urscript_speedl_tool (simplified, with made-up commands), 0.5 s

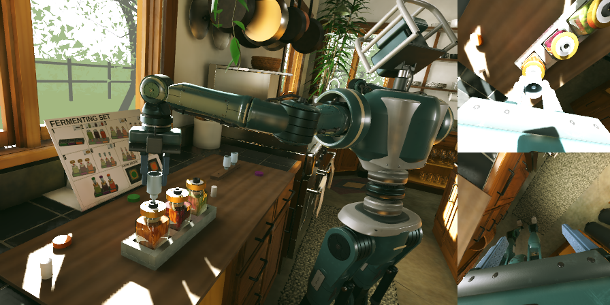R 581 222 1317, 0 100 0, 90 0 43, 110. L -146 269 629, 0 100 0, 99 0 16, 33. Base. Camera 476, 3 28 96, 99 -11 0

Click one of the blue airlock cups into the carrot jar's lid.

right: speedl(in_tool([0.000, 0.000, 0.000, 0.00, 0.00, 0.00]), a=5)
right: rq_move(0)
left: speedl(in_tool([0.000, -0.001, 0.026, 0.00, 0.00, 0.00]), a=5)
left: rq_move(200)
set_base([0.000, 0.000, 0.000])
